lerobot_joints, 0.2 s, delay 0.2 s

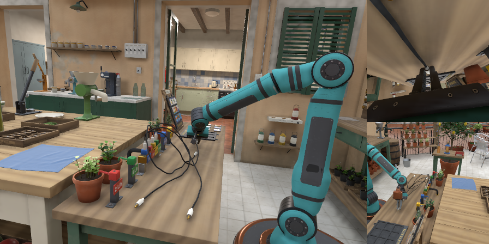R joints 30 -7 127 -52 50 96, 461 -390 30, -4 -68 -73, 100 -8 2, 12. Camera 581 793 382, -3 -98 -20, -100 2 6
{"j1.pos": 30.2, "j2.pos": -6.6, "j3.pos": 127.2, "j4.pos": -52.1, "j5.pos": 50.3, "j6.pos": 96.4, "grip.pos": 11}

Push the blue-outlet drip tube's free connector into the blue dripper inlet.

{"j1.pos": 33.5, "j2.pos": -7.3, "j3.pos": 118.7, "j4.pos": -29.1, "j5.pos": 55.0, "j6.pos": 86.6, "grip.pos": 0}
